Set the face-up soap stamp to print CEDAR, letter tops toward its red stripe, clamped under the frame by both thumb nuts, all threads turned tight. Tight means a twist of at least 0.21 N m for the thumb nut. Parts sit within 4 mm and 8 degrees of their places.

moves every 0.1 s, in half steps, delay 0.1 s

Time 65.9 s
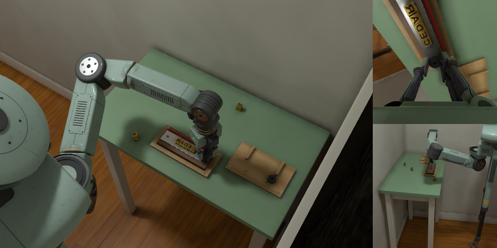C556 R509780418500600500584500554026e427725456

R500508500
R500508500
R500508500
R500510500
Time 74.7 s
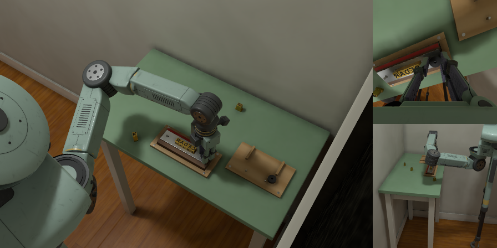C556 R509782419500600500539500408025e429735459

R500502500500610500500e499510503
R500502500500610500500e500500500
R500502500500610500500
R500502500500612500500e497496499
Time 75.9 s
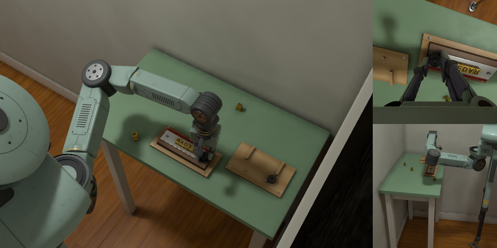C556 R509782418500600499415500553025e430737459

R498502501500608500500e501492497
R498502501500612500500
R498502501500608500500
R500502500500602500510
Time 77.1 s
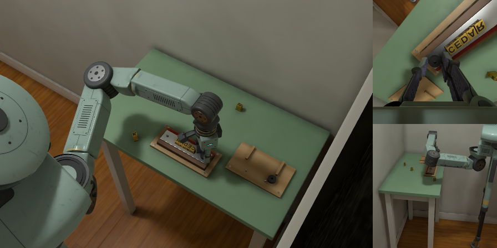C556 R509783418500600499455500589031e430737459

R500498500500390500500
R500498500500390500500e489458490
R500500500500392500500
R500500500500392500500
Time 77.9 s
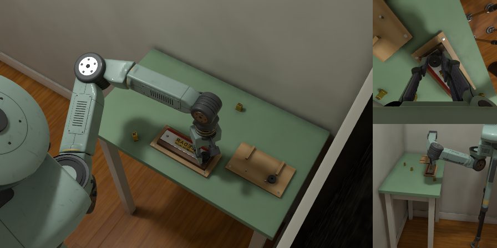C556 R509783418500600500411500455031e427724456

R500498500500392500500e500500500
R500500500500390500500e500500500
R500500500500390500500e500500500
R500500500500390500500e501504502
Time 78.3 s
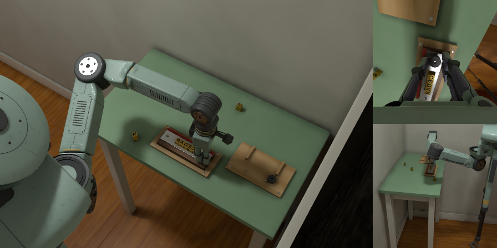C556 R509783418501600500474500404031e427724456

R500500500500390500500e500500500
R500500500500390500500e501494497
R500500500500390500500e500500500
R500500500500390500500e501492497
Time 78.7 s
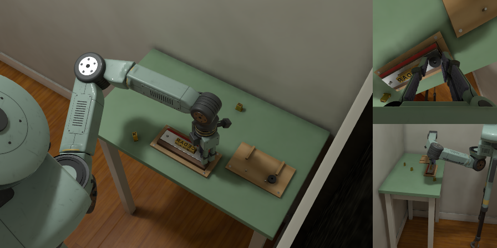C556 R509782419500600500562500421031e427724456

R500500500500388500500e503502501
R500498500500392500500e500500500
R500500500500392500500e504510502
R500500500500390500500
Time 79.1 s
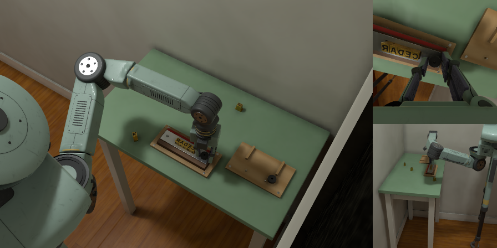C556 R509782419500600501600500495031e427725456

R500500500500392500500e497476492
R498500501500396500500
R500500500500436500500
R500500500500480500500
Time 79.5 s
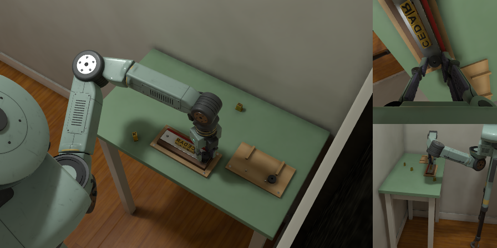C556 R509783419500600501581500559031e426719454

hold
hold
R500500500500502500490
hold
hold
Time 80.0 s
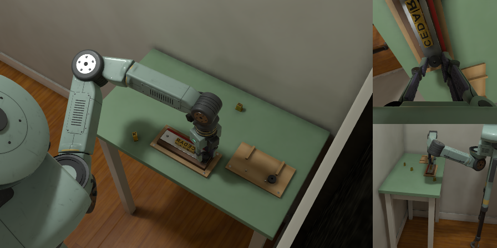C556 R509782419500600501580500560029e426719454

hold
hold
R500500500500500500494
R500500500500506500500
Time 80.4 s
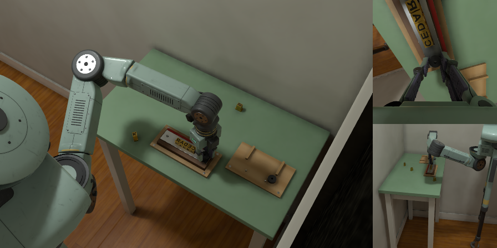C556 R509783418500600501580500559025e426719454

R500500500500546500500
R500500500500588500500
R502500499500606500500
R502500499500608500500e509544514
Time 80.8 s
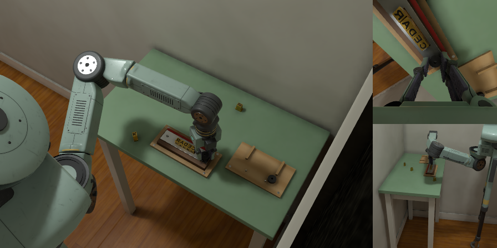C556 R509783419500600501596500528025e427722455

R500500500500610500500
R500500500498608501500
R500500500498610501500
R500500500500610500500
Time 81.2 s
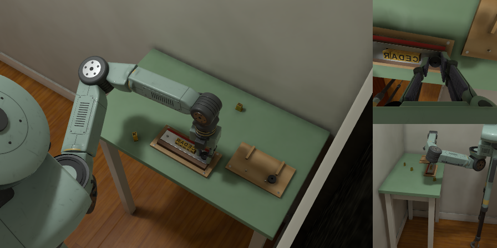C556 R509783418500600501586500449025e428731458

R500500500500608500500
R499500498500610500500e501508502
R500500500500610500500
R500500500500610500500e497496499
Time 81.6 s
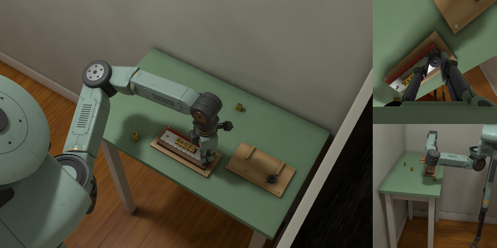C556 R509783418500600500519500402025e430736459

R500500500500608500500e494488499
R500500500500610500500
R500500500500608500500e501506502
R500500500500612500500e497496499
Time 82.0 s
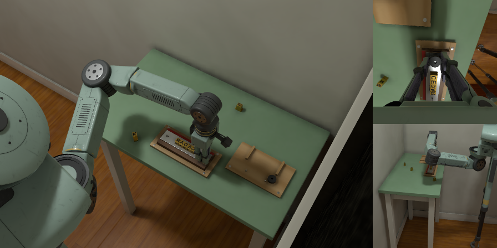C556 R509783418500600500441500419025e430736459

R500500500500612500500
R498500501500610500500e497496499
R498500501500608500500
R498500501500608500500e504504500
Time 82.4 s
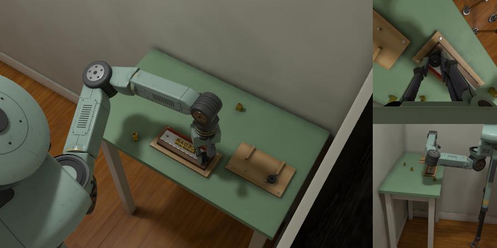C556 R509783418500600500400500501025e430737459

R498500501500610500500e499492498
R498500501500608500500
R498500501500610500500e499494498
R500500500500610500500e499490498
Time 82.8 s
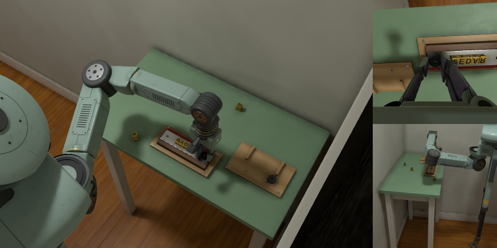C556 R509783418500600499426500568025e430737459

R500500500500606500500
R500500500500600500510
R500500500500564500506
R500500500500524500500
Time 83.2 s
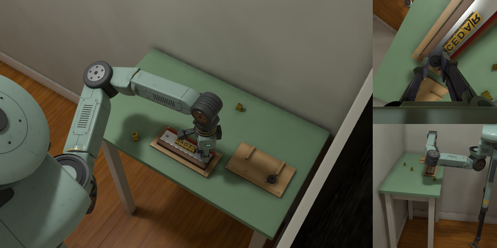C556 R509783418500600500504500600028e431739459

hold
R500500500500492500500
R500500500500452500500
R498500501500412500500
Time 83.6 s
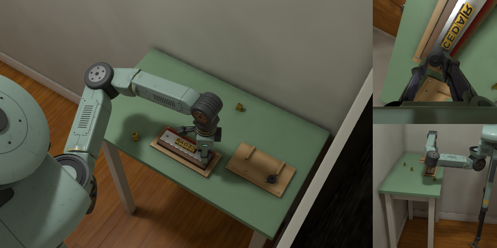C556 R509783418500600500506500600031e431739459

R500500500500396500500
R500500500500390500500
R500500500500390500500e489458490
R500500500500390500500
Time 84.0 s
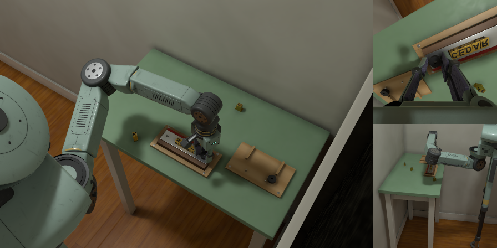C556 R509783418500600500437500578031e429733458

R500500500500390500500
R500500500499392498500
R500498500500388500500e496490498
R500498500500392500500
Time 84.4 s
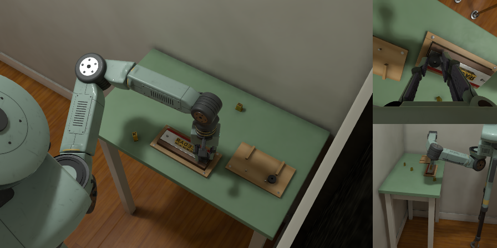C556 R509783418500600500400500494031e427724456

R501500502500392500500e498500501
R500500500500390500500e498504501
R500500500500390500500e499508503
R500500500500392500500e503504501
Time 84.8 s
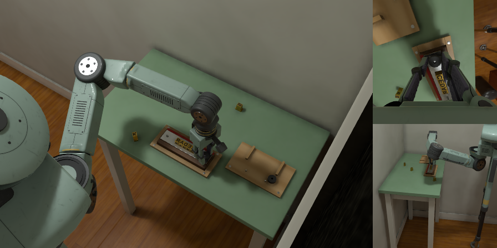C556 R509783418500600500436500423031e427724456

R500500500500388500500e499494498
R500502500500390500500e500500500
R500500500500392500500e500500500
R500500500500392500500e501506502
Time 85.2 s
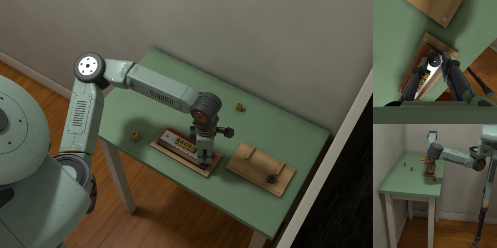C556 R509783418500600500516500401031e427724456

R500500500500392500500e499494498
R500500500500390500500e503502501
R500500500500390500500e502498499
R500500500500390500500e502500499
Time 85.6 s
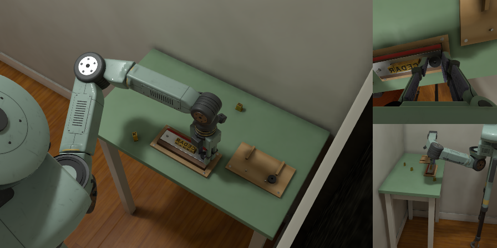C556 R509783419500600500577500437031e427724456

R500500500500390500500e502500499
R500500500500392500500e501494497
R500500500500390500500e503502501
R500500500500398500500
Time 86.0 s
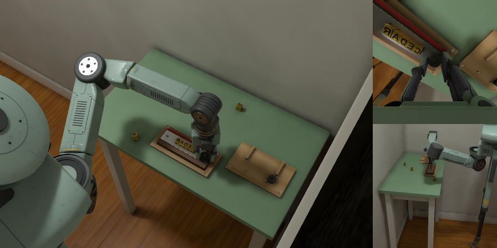C556 R509783419500600500599500515031e427723456

R500500500500436500500
R500498500500480500500
hold
hold
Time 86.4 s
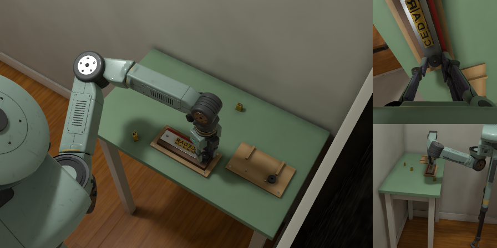C556 R509783418500600501580500560031e427722455

R500500500500500500490
hold
hold
hold
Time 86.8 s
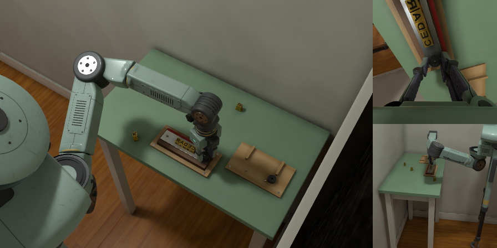C556 R509783418500600500580500560026e427722455

hold
R500500500500500500494
R500500500500524500500
R500500500500570500500e505532511
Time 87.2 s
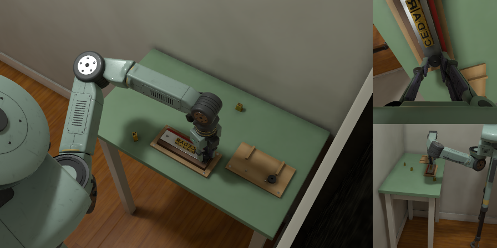C556 R509783418500600500581500558026e427722455

R500500500500600500500
R500500500500608500500
R500502500500612500500
R500502500500612500500
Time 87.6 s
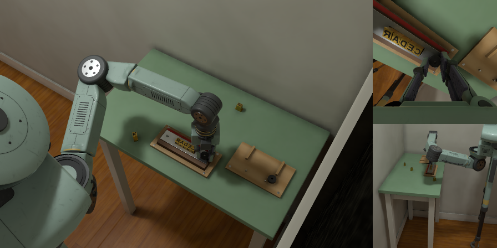C556 R509783419500600501597500478025e428731458

R500502500500608500500e508540509
R499502498500610500500
R501502497498612501500e498502501
R499502498498608501500
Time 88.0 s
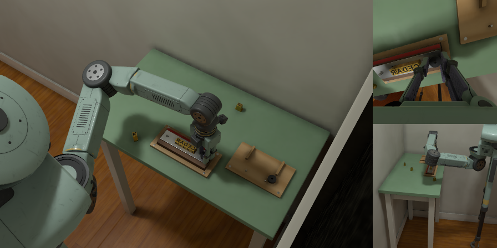C556 R509783419500600501558500419025e430737459

R500502500500610500500
R500502500500610500500e500500500
R500502500500612500500
R500502500500612500500e500500500
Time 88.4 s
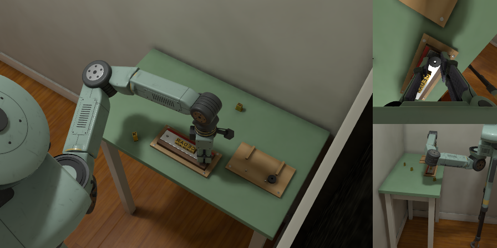C556 R509783418500600500478500402025e430737459

R500502500500610500500e494488499
R500502500500608500500
R498502501500610500500e501510502
R499502503500610500500e502500499
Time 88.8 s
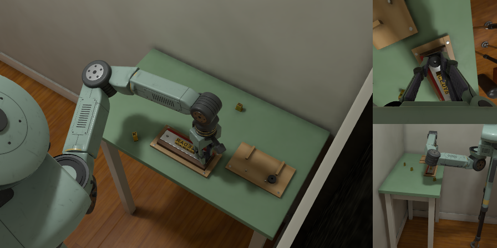C556 R509783418500600499408500460025e429737459

R499502503500612500500
R501502502500608500500e497492499
R500502500500608500500
R500502500502608499500e503506501
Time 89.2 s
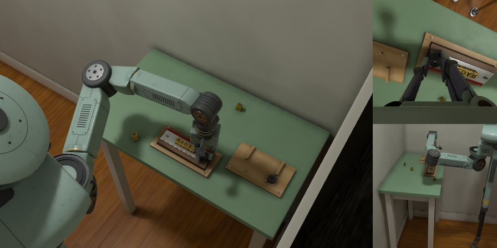C556 R509783418500600499405500532025e429736459

R500502500500610500500e499490498
R500502500500610500500
R500502500500608500500
R500502500500608500500
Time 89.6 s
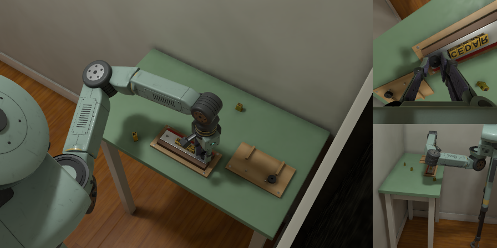C556 R509783418499600500469500595025e430738459

R500502500500586500510
R500502500500540500506
hold
hold
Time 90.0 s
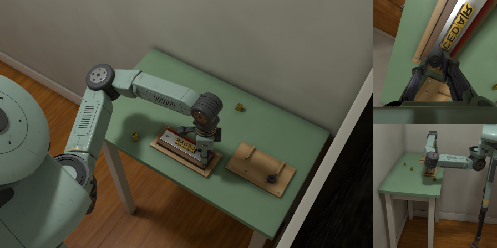C556 R509783418499600500509500600031e431741460

R500498500500474500500e496484498
R500498500500430500500e483442492
R501500502500400500500e481432488
R500500500500390500500
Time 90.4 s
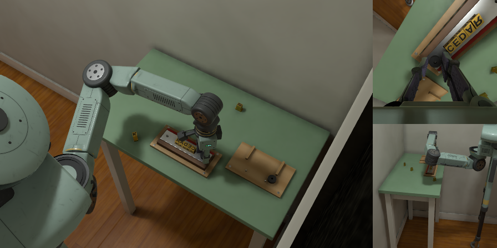C556 R509783418499600500474500597031e430736459

R500500500499392498500e491476494
R500500500500388500500
R500498500500392500500
R500498500500392500500
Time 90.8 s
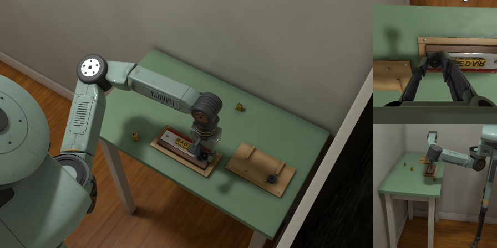C556 R509783418500600500407500536031e427725456

R500500500500390500500e495486496
R500500500500392500500e500512504
R500502500499390498500e499508503
R500500500500392500500e499508503
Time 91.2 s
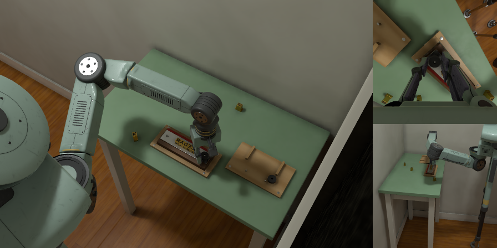C556 R509783418500600499411500454031e426724456

R500498500500392500500e500502500
R500500500500392500500e499496498
R500500500500392500500e500500500
R500500500500390500500e501494497
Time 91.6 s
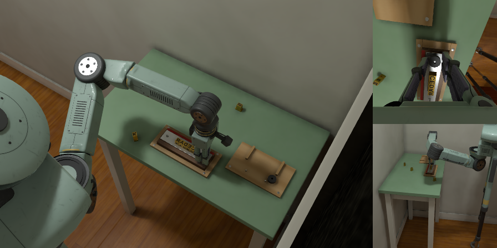C556 R509783418501600500473500404031e426725456

R500500500500388500500e503502501
R500500500500390500500e502498499
R500502500500390500500e504508502
R500500500500390500500
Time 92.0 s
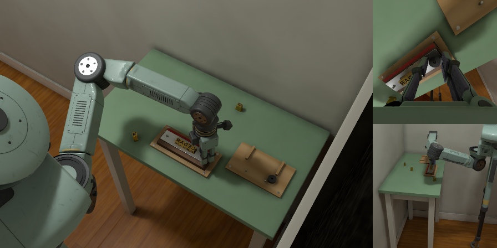C556 R509783418501600500554500416031e427725456

R500500500500390500500e503502501
R500500500500392500500e503504501
R500500500500392500500e502498499
R498500501500390500500e502500499
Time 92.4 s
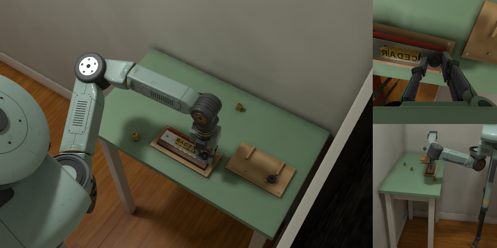C556 R509783418500600501597500474031e427724456

R500500500500390500500
R500500500498388501500
R500498500500416500500e496474490
R500500500500460500500
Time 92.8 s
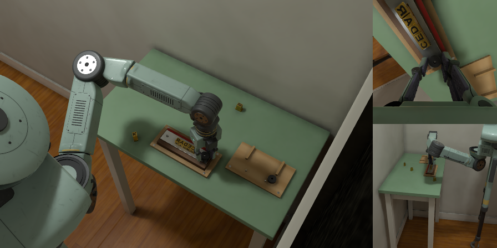C556 R509783418499600501582500557031e426719454

hold
hold
hold
R500500500500500500483
hold
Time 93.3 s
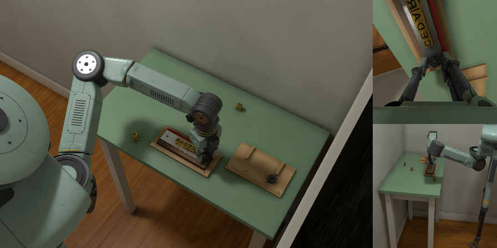C556 R509783418499600500580500560031e426719454

hold
hold
hold
hold
